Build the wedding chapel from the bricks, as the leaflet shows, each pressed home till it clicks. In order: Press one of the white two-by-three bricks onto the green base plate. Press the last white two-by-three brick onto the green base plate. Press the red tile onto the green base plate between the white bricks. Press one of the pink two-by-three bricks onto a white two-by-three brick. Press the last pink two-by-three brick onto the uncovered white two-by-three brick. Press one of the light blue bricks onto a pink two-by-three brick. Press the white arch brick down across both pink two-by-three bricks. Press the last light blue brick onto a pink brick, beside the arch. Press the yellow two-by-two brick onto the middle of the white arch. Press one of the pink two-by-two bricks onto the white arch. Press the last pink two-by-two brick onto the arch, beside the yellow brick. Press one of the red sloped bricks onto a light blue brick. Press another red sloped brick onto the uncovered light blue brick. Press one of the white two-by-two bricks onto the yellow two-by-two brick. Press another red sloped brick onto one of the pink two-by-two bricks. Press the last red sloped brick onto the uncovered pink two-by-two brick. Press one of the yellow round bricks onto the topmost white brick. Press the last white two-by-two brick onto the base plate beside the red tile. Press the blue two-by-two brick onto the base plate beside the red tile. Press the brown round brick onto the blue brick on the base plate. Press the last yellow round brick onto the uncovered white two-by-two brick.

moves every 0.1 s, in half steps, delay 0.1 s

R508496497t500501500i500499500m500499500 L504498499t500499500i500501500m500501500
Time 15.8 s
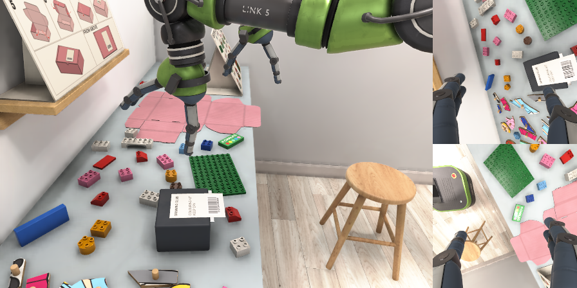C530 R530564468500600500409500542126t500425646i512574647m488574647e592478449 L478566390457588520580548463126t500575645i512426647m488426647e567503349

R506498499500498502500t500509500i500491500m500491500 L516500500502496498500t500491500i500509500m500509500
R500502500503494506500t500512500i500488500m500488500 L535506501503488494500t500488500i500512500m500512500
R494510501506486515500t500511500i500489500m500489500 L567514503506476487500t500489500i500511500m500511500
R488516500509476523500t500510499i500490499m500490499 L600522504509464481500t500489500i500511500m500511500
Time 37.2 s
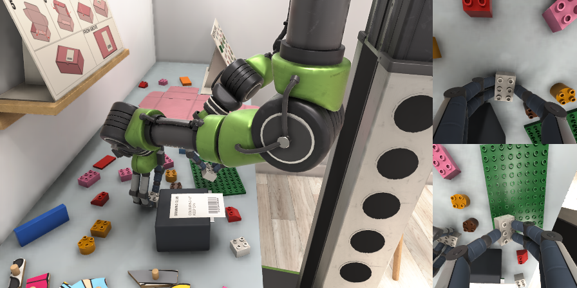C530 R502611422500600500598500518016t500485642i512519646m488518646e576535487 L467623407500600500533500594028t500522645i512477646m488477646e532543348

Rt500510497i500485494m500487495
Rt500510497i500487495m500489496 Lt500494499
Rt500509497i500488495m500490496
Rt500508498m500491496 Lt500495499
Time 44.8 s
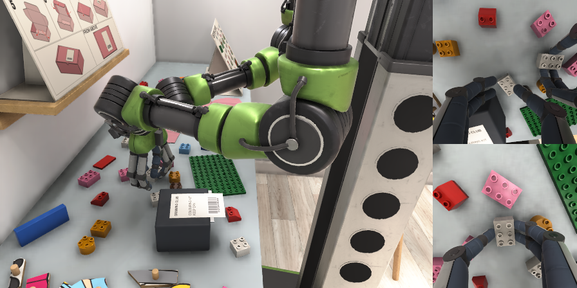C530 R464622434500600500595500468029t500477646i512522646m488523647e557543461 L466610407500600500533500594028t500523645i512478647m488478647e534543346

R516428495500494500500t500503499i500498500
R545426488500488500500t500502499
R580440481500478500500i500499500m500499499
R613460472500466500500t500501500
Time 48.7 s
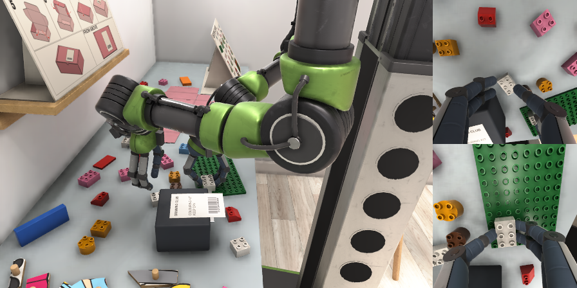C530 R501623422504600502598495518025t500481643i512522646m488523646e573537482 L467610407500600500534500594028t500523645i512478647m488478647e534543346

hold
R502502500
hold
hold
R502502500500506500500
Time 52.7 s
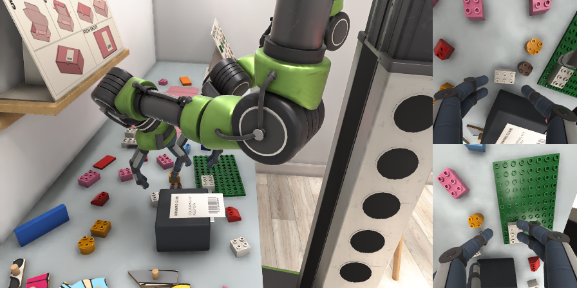C530 R496612429500600500600500508039t500471646i512528647m488528646e580535481 L473610408500600500593499536055t500537645i512464647m488464647e526543352

hold
hold
L502516498
L500534496500502502500
L500550496
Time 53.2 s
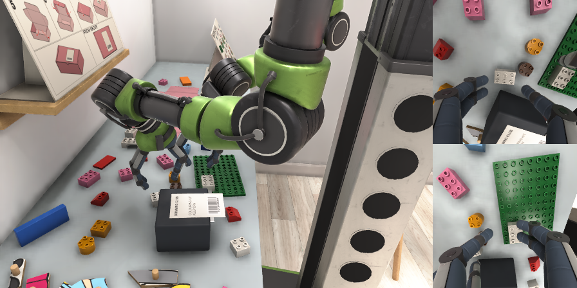C530 R496612429500600500600500508039t500471646i512528647m488528646e580535481 L473612408500600500593500536055t500537645i512464647m488464647e525543352

L500556496
L500554498500500500500
L500548498
L502532498
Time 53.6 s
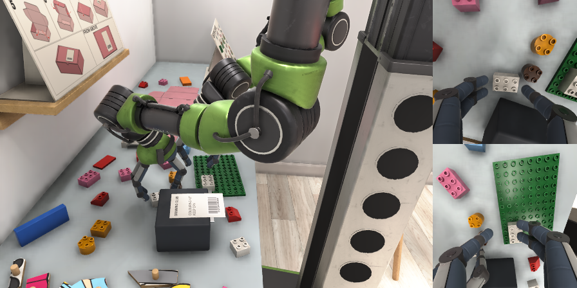C530 R496612429500600500600500508039t500471646i512528647m488528646e580535481 L472621407500600500594500535055t500537645i512464647m488464647e524543353

hold
hold
Lt500496500i500504500m500504500
Lt500495500i500505500m500505500
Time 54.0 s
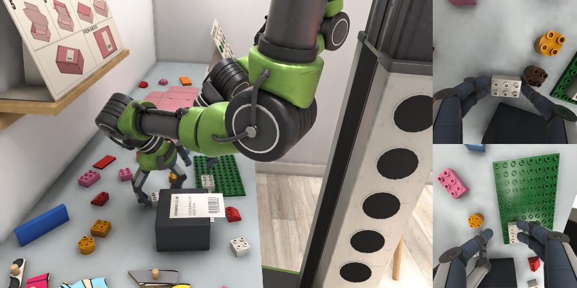C530 R496612429500600500600500508039t500471646i512528647m488528646e580535481 L472623407500600500594500535054t500536645i512465647m488465647e523543353

Li500505500m500505500
Li500502500m500502500
L500500500t500490498i500507499m500507499
Lt500498500i500502500m500502500
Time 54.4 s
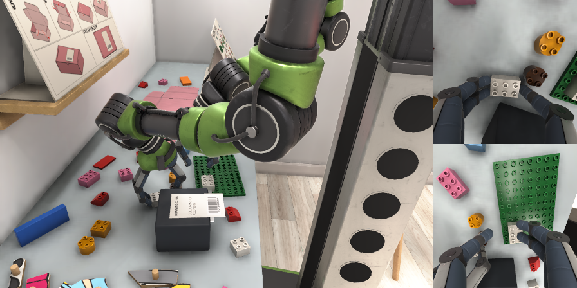C530 R496612429500600500600500508039t500471646i512528647m488528646e580535481 L472623407500600500594500535045t500531645i512469647m488469647e523543353

Lt500494499i500505499m500506499
Lt500491498i500508498m500508498
Lt500492498i500507498m500507498
Li500507499m500507499
Lt500494499i500505499m500505499
hold
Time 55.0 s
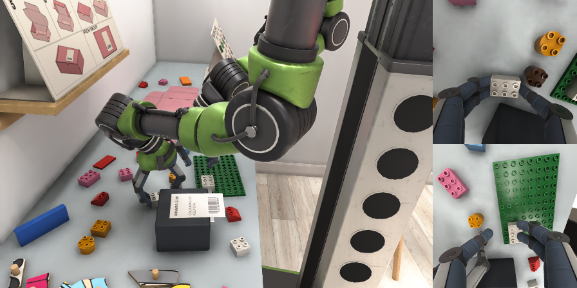C530 R496612429500600500600500508039t500471646i512528647m488528646e580535481 L472623407500600500594500535043t500531645i512470646m488470646e523543353

Lt500495499
hold
Lm500504499
Rt500497501i500502501m500503501 Li500504500
Rt500486503i500513503m500514503
Rt500470503i500527503m500525503
Rt500461500i500540500m500538500
Rt500470498i500531498m500535497
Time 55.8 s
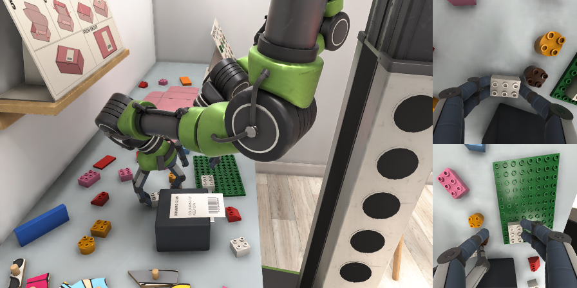C530 R496612429500600500600500508076t500452649i512545650m488545650e580535481 L472623407500600500594500535044t500531645i512470647m488470646e523543353

Rt500480496i500522496
hold
Rm500503499
hold
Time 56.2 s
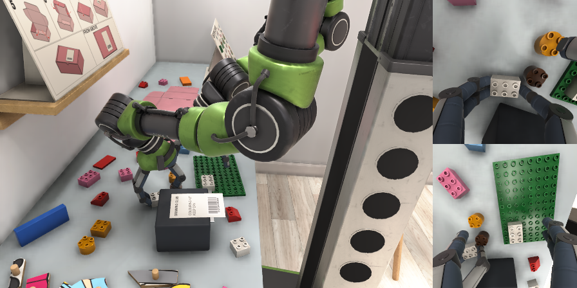C530 R496612429500600500600500508126t500426646i512573647m488574647e580535481 L472623407500600500594500535044t500531645i512470647m488470646e523543353

R492498503500502500500t500508500i500492500m500491500
R473498510500506502500t500512500i500488500m500488500
R444500519499512506500t500512500i500488500m500488500
R413502530499518510500t500511500i500489500m500489500
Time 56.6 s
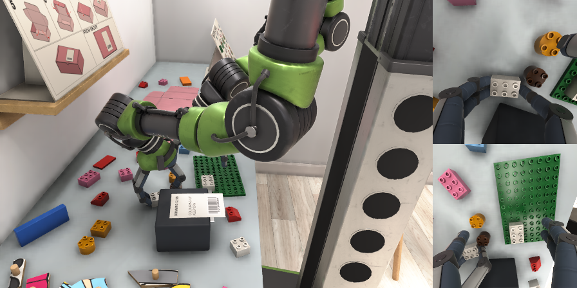C530 R493612430500600500600500507112t500434646i512564647m488564647e579536479 L472623407500600500594500535044t500531645i512470647m488470646e523543353

R384502540501522512500t500511500i500489500m500489500
R365500546501526514500t500511500i500489500m500489500
R353500549501528514500t500511500i500489500m500489500 L502490498
R349502551499530516500t500511497i500489496m500489496 L502472498
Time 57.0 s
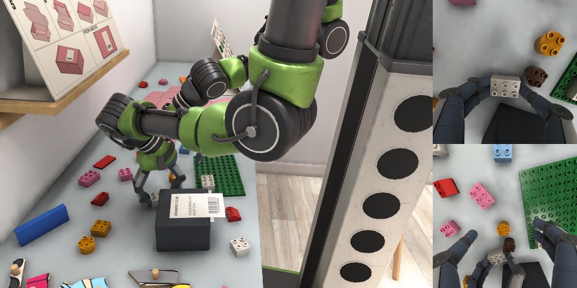C530 R475612436494600500600506494087t500447646i512551647m488551647e572540467 L472623407500600500594500535044t500531645i512470647m488470646e523543353

R347504551499530516500t500511493i500489493m500489492 L508446505500494500500
R345504549499532516500t500512488i500488487m500487487 L521422514500484500500
R349504547499532516500t500512486i500488487m500488487 L546418530500466500500
R356504542497532516500t500511490i500490491m500490491 L572434548500444500500
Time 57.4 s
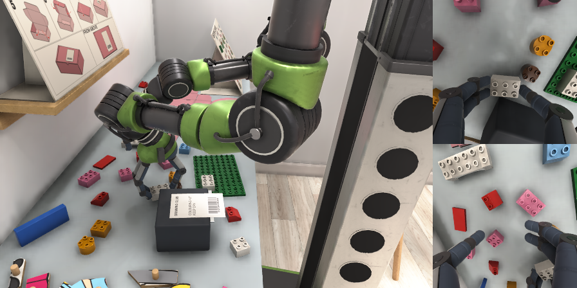C530 R450613444486599501596514478057t500462637i512536637m488535637e555543459 L474615408500600500592500540044t500531645i512470647m488470646e527543351

R374506535497528514500t500505498i500497499m500497499 L593454562500428500500
R399504527497524512500t500501498i500499498m500500499 L604468571500418500500
R432506518499516508500t500502499i500498499m500499499 L606474572502416498500
R463512509t500502498 L602476569502420498500
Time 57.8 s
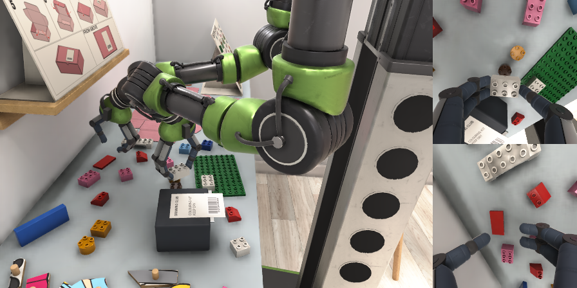C530 R430614450479598501591520463044t500469631i512530632m488530632e539542456 L487607418499600499570502571044t500531645i512470647m488470646e535542342

R486516503 L589480560504430498500
R496518500 L572484550504444500500
R500514500 L551490535504462500500
L528494521502478500500
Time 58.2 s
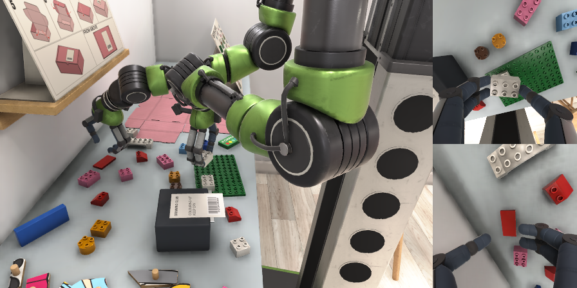C530 R427617450478598502589521461040t500471630i512528631m488529631e536542456 L501604427500600499539501592044t500531645i512470647m488470646e535542336

R502504500
hold
L502498500502500500500
hold
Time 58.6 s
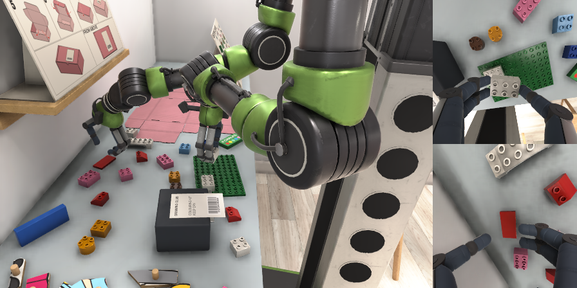C530 R427618451478598502589521461040t500471629i512528631m488529631e536542456 L503604429500600500533500594044t500531645i512470647m488470646e535542335

hold
hold
R500512500498500496500
R500524498499502490500
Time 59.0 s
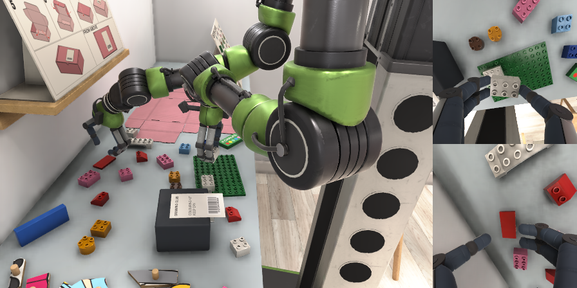C530 R427618450478598502589521461040t500471629i512528631m488529631e536542456 L503604429500600501533500594044t500531645i512470647m488470646e535542335

R498536498497502484500
R498540500498502480500
R498540500498500480500
R500536500500500482500
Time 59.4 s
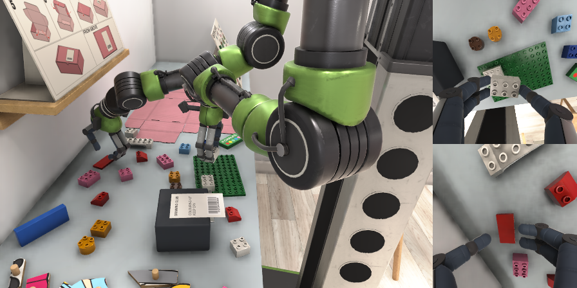C530 R426624450487599501591513460040t500471629i512528631m488529631e529541455 L503604429500600501533500594044t500531645i512470647m488470646e535542335

R500530500499500484500
R500524500499500488500
R502516500499500492500
hold
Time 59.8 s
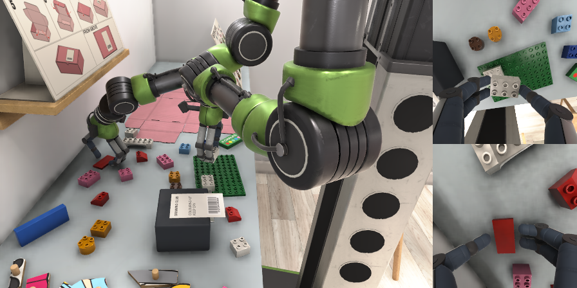C530 R426629450495600501591505460040t500471629i512528631m488529631e523539454 L503604429500600501533500594044t500531645i512470647m488470646e535541335

hold
hold
hold
Rt500505500i500495500m500495500
R502500500
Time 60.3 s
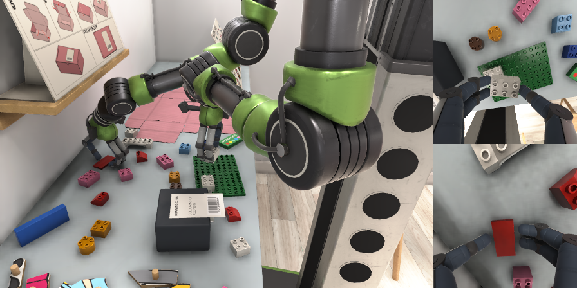C530 R426629450497600500591503460039t500472629i512527630m488528630e523539454 L503604429500600501533500594044t500531645i512470647m488470646e535541335

Rt500505500
Rt500505500i500496500m500495500
R502498500t500505500i500496500m500495500
R502496500t500505500i500496500
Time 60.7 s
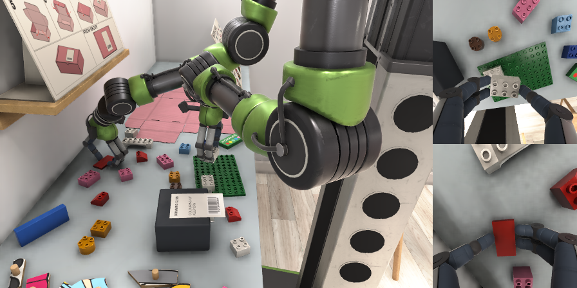C530 R426629450496600500591504460027t500477629i512522630m488522630e523539454 L503604429500600501533500594044t500531645i512470647m488470646e535542335

Rt500501500i500499500m500501500
Rt500502498i500499499m500499499
Rt500503498m500498499
R502496500t500504498i500497499m500496499
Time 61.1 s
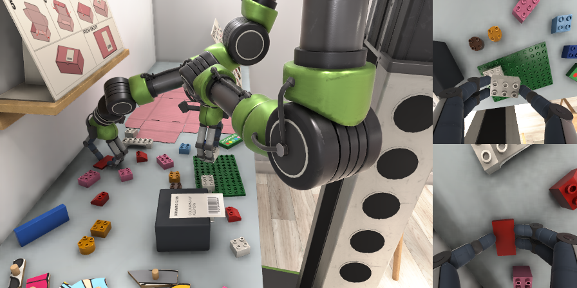C530 R426629450496600500591504460026t500478629i512521630m488522630e523539454 L503604429500600501533500594044t500531645i512470647m488470646e535542335

hold
hold
hold
Rt500502500i500498500
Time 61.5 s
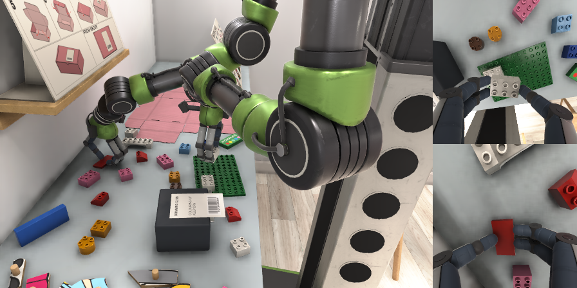C530 R426628450496600500591504460022t500481628i512520630m488520630e523539454 L503604429500600501533500594044t500531645i512470647m488470646e535541335

Rt500503499i500497499m500497499
hold
Rt500504499i500496499m500496499
hold
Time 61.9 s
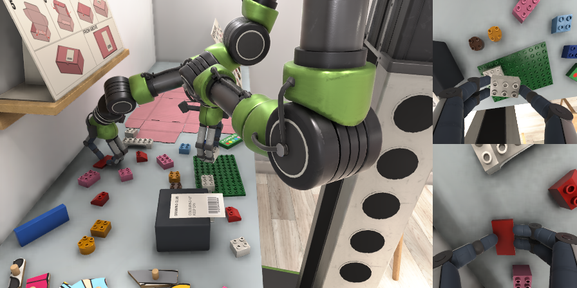C530 R426628450496600500591504460022t500481628i512519630m488520630e523539454 L503604429500600501533500594044t500531645i512470647m488470646e535541335

R502494500500500502500
R502480500501500510500t500505498
R508460501500502518500
R516440501502504528500
R534430505502508526500
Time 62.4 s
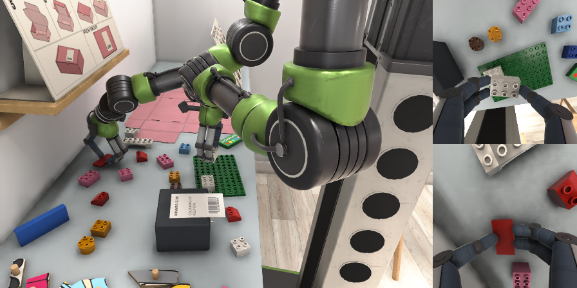C530 R427625450490600501591509459021t500481629i512519630m488519630e530541455 L503604429500600501533499594044t500531645i512470647m488470646e535542335

R557432511500514520500
R579440515497520510500
R595450518496524502500
R601456521494526497500
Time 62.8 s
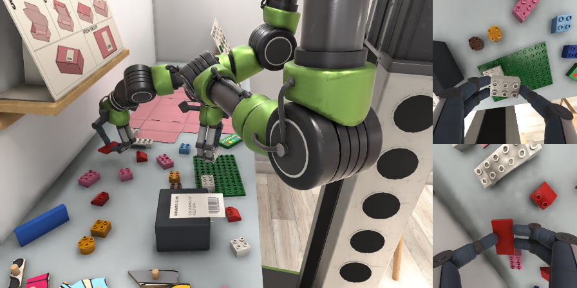C530 R435614452480598502586518452021t500481629i512519630m488519630e546543458 L503604429500600501533499594044t500531645i512470647m488470646e535542335

R604458523495526493500
R604460523495526493500
R605460521495528493500
R605460521497528494500
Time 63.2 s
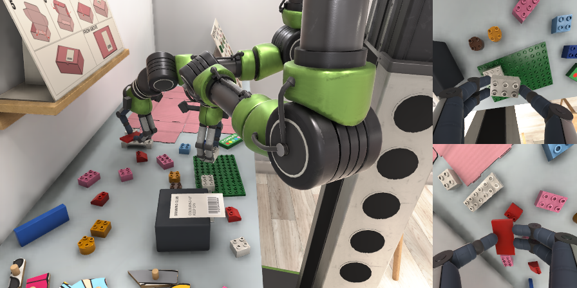C530 R452608456483599501579514440021t500481629i512519630m488519630e561542460 L503604429500600501533500594044t500531645i512470647m488470646e535542335

R605460521497528492500
R605460521497526492500 Lt500496500i500505499m500504500
R605460521497528492500
R605460521497528492500
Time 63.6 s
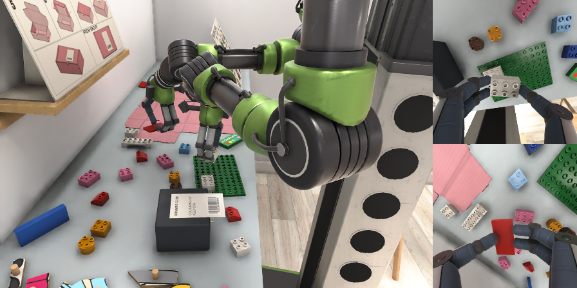C530 R468601459487599501569510428021t500481629i512519630m488519630e574540463 L503604429500600501533500594044t500531645i512470647m488470646e535542335

R604460523497528494500 Lm500503500
R604460523497528494500 Lt500496499i500503499
R605460521497526494500 Lt500497499
R605464517497526492500 Lm500502500
